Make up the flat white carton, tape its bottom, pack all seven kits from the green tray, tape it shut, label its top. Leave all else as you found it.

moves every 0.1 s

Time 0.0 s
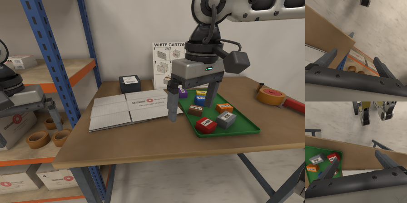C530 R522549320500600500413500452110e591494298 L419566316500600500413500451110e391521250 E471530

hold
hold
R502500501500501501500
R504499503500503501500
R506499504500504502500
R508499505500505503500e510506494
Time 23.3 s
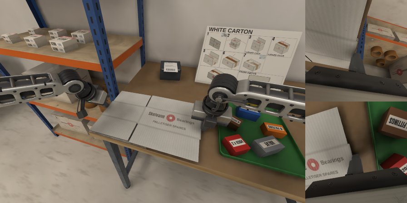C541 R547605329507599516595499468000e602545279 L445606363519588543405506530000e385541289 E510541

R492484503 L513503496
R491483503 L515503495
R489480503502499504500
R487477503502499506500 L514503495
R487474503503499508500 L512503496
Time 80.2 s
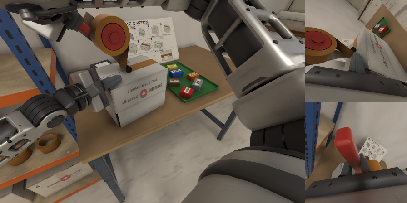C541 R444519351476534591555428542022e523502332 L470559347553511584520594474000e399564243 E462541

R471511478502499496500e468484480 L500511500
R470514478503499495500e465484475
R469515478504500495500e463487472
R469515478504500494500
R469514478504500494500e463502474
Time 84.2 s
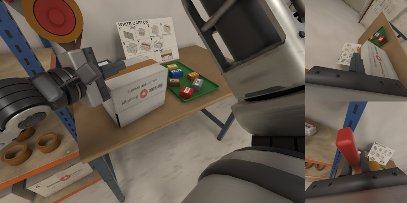C541 R423500335471540587563440549022e505486312 L478541334553512584520594474000e399562243 E462541

R510494513500498505500 L497500504496499496500
R521490525498496510500 L495500509493499492510
R529490534497496511500 L495500512491499490500
R532491536498497509500 L495499511491499489518
R532493535498497508500e546510521 L494498510491499489500
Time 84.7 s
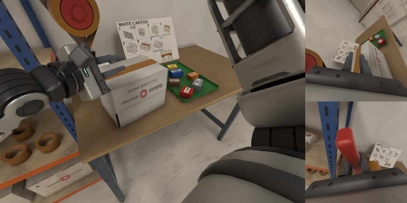C541 R434496348460538584569452555022e523489324 L476541338554515583534587463020e400561245 E462541

R533493535498498507500e546512518 L494499510491499490511
R534494535498498506500e544515515 L494499510492498490500
R534496535497498506500e542517512 L494499510492498490511
R535497535497499506500e541518509 L495500510491499489500
R535497534497499506500e539518507 L495499510491499490512
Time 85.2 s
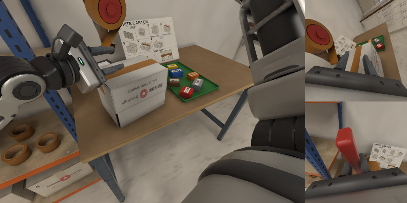C541 R452494368451536579572466560022e547498332 L473540344555518581550571451042e401560247 E462541

R536499533497499506500e537519504 L494499510491499490500
R537500533496499505500e535520502 L494499510492499490511
R537501532496499505500e532520500 L495499509492499490500
R537501531496499505500e530518498 L495499509491498490511
R538504531495500505500e528517496 L494500509491498490500
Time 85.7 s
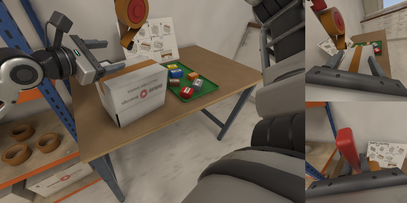C541 R472495386445537575574479564022e565509333 L470540349557521580563551442076e403559250 E462541

R539504530495500505500 L495499509491499490506
R540507528495500505500 L495499509491499489500
R541509526494500505500 L495499509491499490500
R541511524492501505500 L495499509491499490500
R541513522492502505500 L495499509492499490500
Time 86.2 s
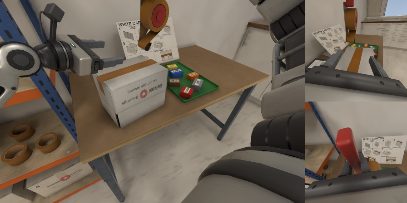C541 R492499399442539571575493566022e577517330 L467540354560523577571529436082e406558253 E462541

R542517519491502505500 L495499509491499490500e503494505
R542520516490502505500 L495499509491499490500e503494505
R541521511489503505500 L495499509492499491500
R536521507489503504500 L495499508493499492500
R523515503493502502500 L498499505495499495500
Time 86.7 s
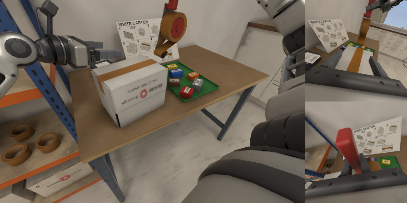C541 R515509408440547565578513562022e586524325 L465539359563524574576505435082e409555256 E462541

R510506501497501501500 L498499502
L499499500499500499500
R500499499
L500500500
hold
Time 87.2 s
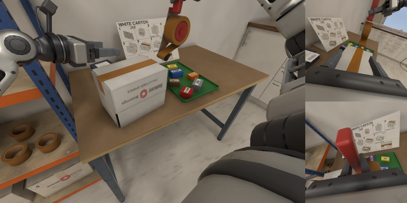C541 R519512409440549564578517560022e587525325 L464539360563524574576500435082e409555256 E462541

R501501500 L500502500
R503510499498500502500 L500514500
R505521498496500504500 L500527500501501501497
R504524499496500505500 L499532500
R502522500497500504500 L499530500500500500497
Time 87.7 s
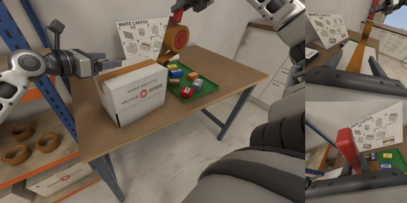C541 R520521409438548561577525559022e590528322 L464550360564524573575501434076e410561255 E462541

R500520499498500502500 L500528499
R499518498498500502500 L500526499500500500494
R498512497 L500520500
R496506496 L500513500
R492502493 L500508500
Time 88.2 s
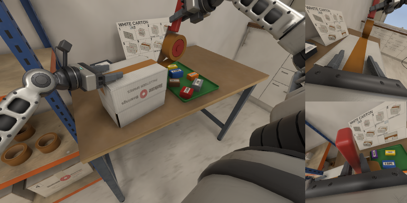C541 R519528407436548560576528558022e592530320 L464559360564523574575501434070e412567253 E462541

R489501492 L499508500
R488500491
R489499491
R491498493
hold
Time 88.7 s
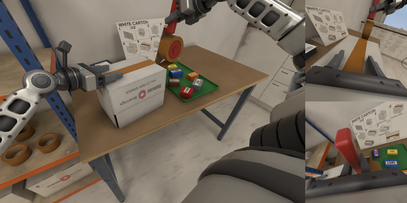C541 R514529404438548561577525558022e592531320 L464559360564522574575500434070e412568253 E462541

R497497499
hold
R497497498
R497498498498500503500
hold
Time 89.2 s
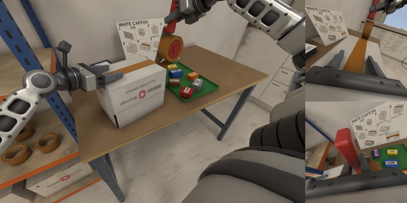C541 R514528404438548562577525558022e592530320 L464559360564522574575500434070e412568253 E462541

hold
R497499500498499503500 L499510500
R496498500 L499511500
R495496499498499503500
R495494497
R495491497
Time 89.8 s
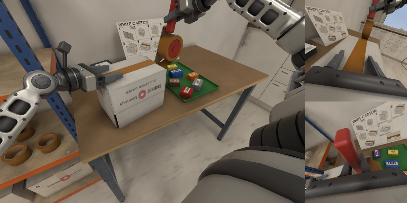C541 R513528404437548561577525559022e592530321 L464559360564521574576500434070e412568252 E462541

R495489497
R495488497498499502500
R494487496499499501500
R492486495500500500500
R491486494501500500500
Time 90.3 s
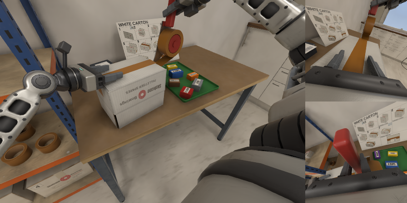C541 R512522402438549562577522559023e590529323 L464559360564521574576500434070e412568252 E462541

R491487495501499500500
R493489496500499500500e497492501
R495493497e499494500
R497496498
hold
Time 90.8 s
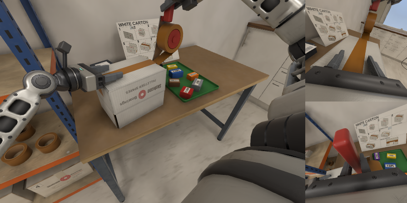C541 R510518401440549563578518560023e589526323 L464559360564521574576500434070e412568252 E462541

hold
R488493492503500496500
R479488484508500490500
R475484481510500487500
R476485482510500487500
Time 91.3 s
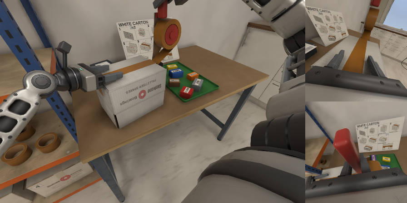C541 R503514396447550569579500561023e585523326 L464559360564521574576500434070e412568253 E462541

R475489481511499487500
R473492480511499487500
R472496480511500487500
R471498479511500486500
R470503478510500486500
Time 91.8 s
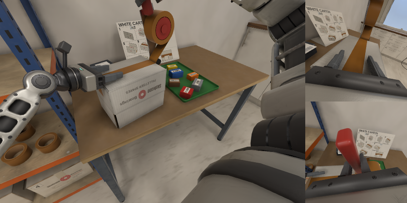C541 R488511384462546580573462557022e575516331 L464559360564521574576500434070e412568253 E462541

R470507477510500486500
R470510478509499488500e475484506
R472510479507499490500
R474510481504500494500
R477511484502500496500
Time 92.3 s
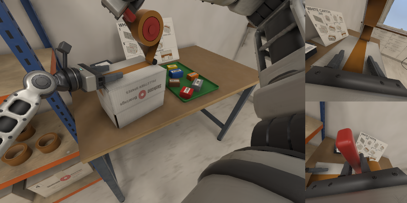C541 R473514372471539587563439548022e561508334 L464559360564521574576500434070e412568253 E462541

R475509483501500497500
R472507480499500499500 L499510501498500502490
R472506480499500500500 L498505498
R477506484499500500500 L498499494498499503487
R483505489 L499495493502499507500
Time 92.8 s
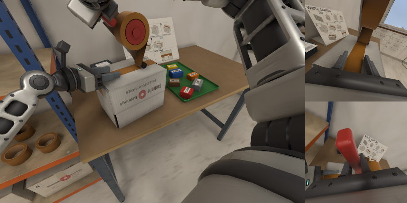C541 R461516363473537589560434546022e545503335 L464559359563523574576501435049e411568252 E462541

R487504492 L500491492506501510490
R491504493498500501500 L501493491509502512500e489493495
R493505495 L502496492511502514491
R493504496 L503496492511503515500
R493504496 L503496492511503515490
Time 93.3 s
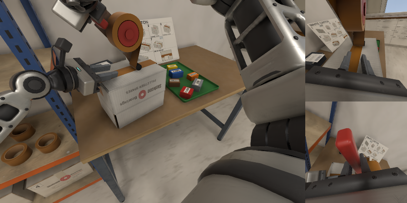C541 R456516359473536589559433545022e538501334 L464556354560524576571529435030e406566249 E462541

R493504496 L502497492511503515500
R493504496498500501500e494497498 L502498492512503515493
R493504495 L503498493512502514500
R492503495 L502499493512502514497
R493504495 L502502494512502514500
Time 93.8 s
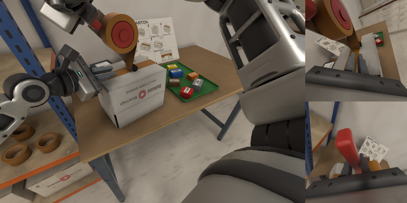C541 R452517356473536589559433545022e534500333 L466554350557523579555561443010e403565246 E462541

R493504495498500501500 L502503495513502513500
R492504495 L502504495513501513500
R492504496498500501500 L503504494513501513496
R493504495498500501500 L503504495513502513500e496501494
R493504495498500501500 L502504495513502513495e495501493
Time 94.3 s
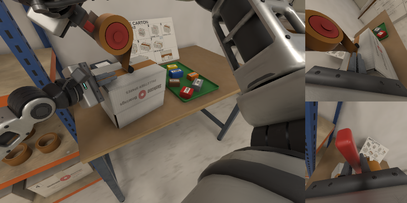C541 R448517352474535590558431544022e529499332 L467557347554516583533586462000e401567242 E462541

R492504495498500501500 L502504495513501513500e497503494
R491504494498500500500 L502506495511501512500e498505494
R484505489499500499500 L501509497507501507500
R477507484500500498500 L500513499
R472510479502500497500e465495485 L500512500500500501500
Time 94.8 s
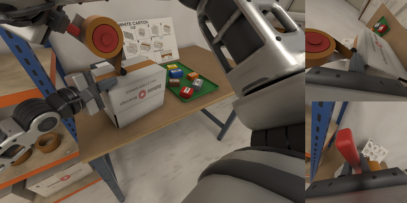C541 R439519346475534591554427542022e519498329 L468559345553510584520595476000e400570240 E462541

R470514478504500495500e462490477
R468515477504500494500e461494474
R468515477504500494500e461497472
R469515477504500493500e463497469
R469514477504500494500e465502470
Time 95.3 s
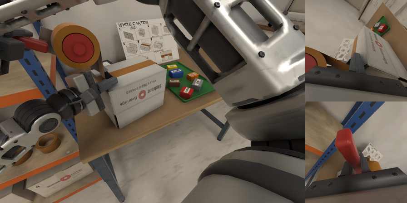C541 R422526333480526595542415532022e498494314 L468559345553510584519595476000e401570240 E462541

R471512479503500495500
R475511482503500496500
R479510485502499497500
R483508488502499496500
R492506495
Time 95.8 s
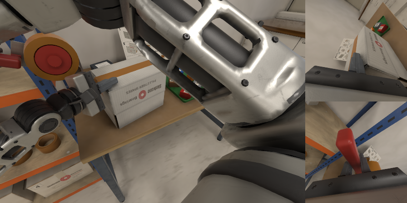C541 R411532324482523596536411528022e484499302 L468559345553510584519595476000e401570240 E462541

R502508502502500498500
R509509509
R511509510
R508512507
R506517506502501497500
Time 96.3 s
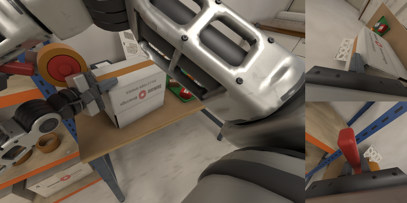C541 R414538327481523595537412529023e485501305 L468559345553510584519595476000e401570240 E462541

R505520505
R506517505502501498500
R510502508498501503500
R515488513494501507500
R518480515492501510500
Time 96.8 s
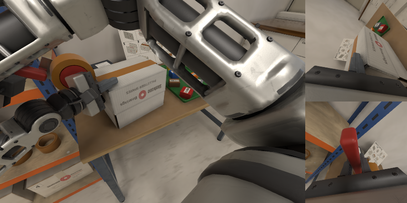C541 R418541329479527594544417534023e489502311 L468559345553510584519595476000e401570240 E462541

R518480515491501510500
R517480515491500510500
R516480514492500511500
R516479513492500512500
R513480511492501510500
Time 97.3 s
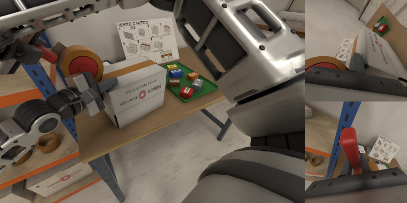C541 R427530336471539588561437548023e505497322 L468559345553510584519595476000e401570239 E462541

R499487500
R483493488501500499500 L499508500
R473488479505500494500 L499497496
R472477478506500493500 L501484490
R483463485 L507472482499500499500
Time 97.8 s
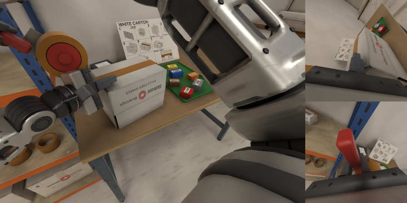C541 R418521329473538588560435547022e498495314 L468555342553512584519595474000e400570239 E462541

R498454497500499500500 L514468478
R509448506498499503500 L519470476e503500504
R511451508498499504500 L519472477e503498506
R507469505499500502500 L512482485e502498504
L504494494
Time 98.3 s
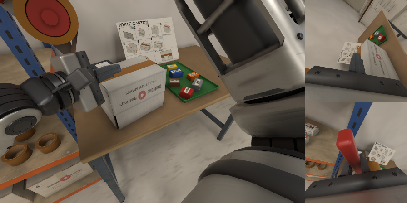C541 R421499332471540587563440549022e503487311 L476542331553512584519595474000e401569241 E462541

R500499500501500500500
R500500500
hold
B500500504
B500500510
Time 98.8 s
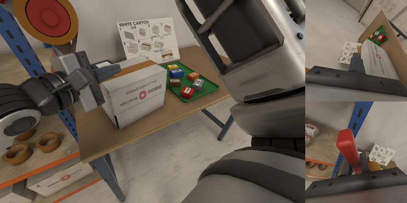C541 R421499332470540587564440549022e503487311 L476542331553512584520595474000e401569241 E462541

B500500518
L500500500 B500500525
R500499498 B500500533
B500500540
R499499499 L499500499 B500500546
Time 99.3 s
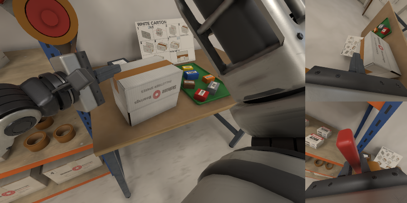C541 R421499331470540587564440549022e504487311 L476542331553512584520595474000e401569242 E462541

B500500552
B500500557
R500499499 B500500563
B500500568
B500500572
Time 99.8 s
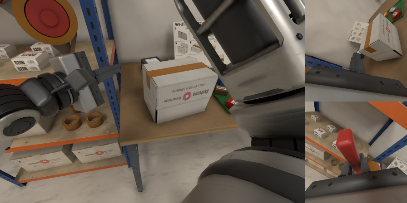C541 R420499331470540587564440549022e503487311 L475542331553512584520595474000e401569240 E462541

R500499499 B500500575
B500500578
B500500580
B500500582
B500500583
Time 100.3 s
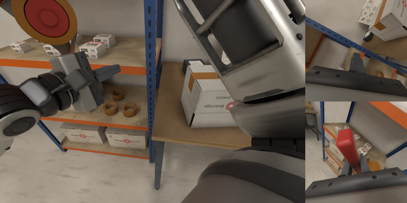C541 R420499331470540587564440549022e505487311 L475542331553512584520595474000e401569243 E462541

B500500584
B500500583
B500500582
L500500500 B500500580
B500500578
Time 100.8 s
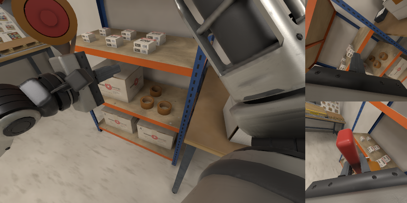C541 R420499331470540587564440549022e505487311 L475542331553512584520595474000e401569243 E462541

B500500574
B500500571
B500500567
B500500562
B500500556
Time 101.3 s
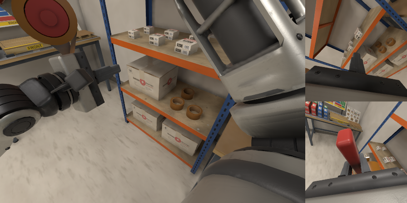C541 R420499331470540587564440549022e504487311 L475542331553512584520595474000e401569242 E462541

B500500551
R501499500 B500500545
B500500538
L501500500 B500500531
R502499500 B500500524
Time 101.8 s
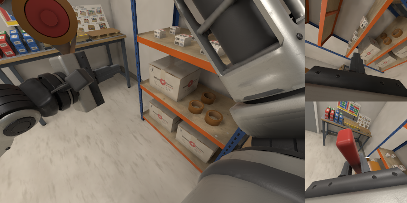C541 R420499331470540587564440549022e503487311 L475542331553512584520595474000e401569240 E462541

B500500516
L501500500 B500500509
R501499500 B498500502
B493500495
L501499500 B485500489
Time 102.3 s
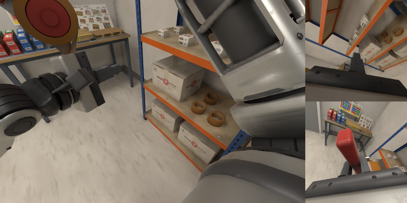C541 R421500332470540587564440549022e502487312 L476542331553512584520594474000e401569240 E462541

B475500483
R501498499501500499500 B466501477
R502498499 B459501472
B453502468
L501500499 B446502463
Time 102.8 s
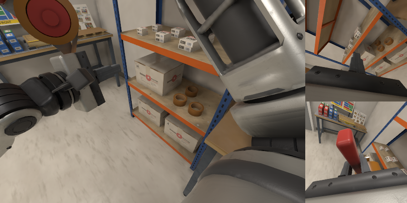C541 R421500332470540587563440549022e500487313 L476542331553512584520595474000e399569241 E462541

B441502459
L502499499 B437502456
B434503454
B431503453
R501498499 B430503452
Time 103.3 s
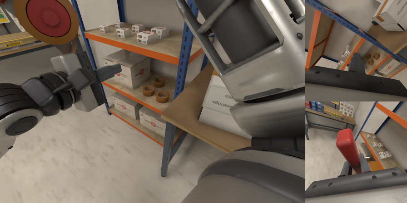C541 R421500332470540587563440549022e503487311 L476542331553512584520595474000e401569241 E462541

B430503452
B432503453
B434503455
B437503457
B442502460
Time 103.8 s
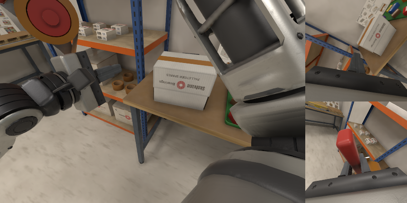C541 R421499332470540587563440549022e500487314 L476542331553512584520595474000e399570242 E462541

B447502463
R499500500 B453501468
B461501473
L499500500 B469501478
B477501483
